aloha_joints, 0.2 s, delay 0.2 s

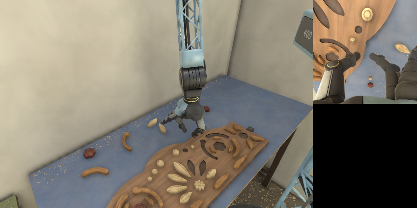R joints 39 72 9 124 38 -22 -45, 412 -216 80, -2 -8 -100, 89 -46 2, 25, tips 0 -25 176, 30 124 157, 0 23 178, -30 125 157. Torso joints 849. Base. Camera 404 424 661, 19 -80 -56, -98 -21 -4
[0.674, 1.251, 0.163, 2.169, 0.669, -0.381, -0.787, 0.16, 0.000, -0.025, 0.176, 0.030, 0.124, 0.157, 0.000, 0.023, 0.178, -0.030, 0.125, 0.157, 0.849, 0.000, 0.000, 0.000]

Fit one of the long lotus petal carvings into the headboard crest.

[0.697, 1.240, 0.188, 2.049, 1.058, -0.270, -0.486, 0.16, 0.000, -0.025, 0.176, 0.030, 0.124, 0.158, 0.000, 0.022, 0.178, -0.030, 0.125, 0.157, 0.850, 0.000, 0.000, 0.000]
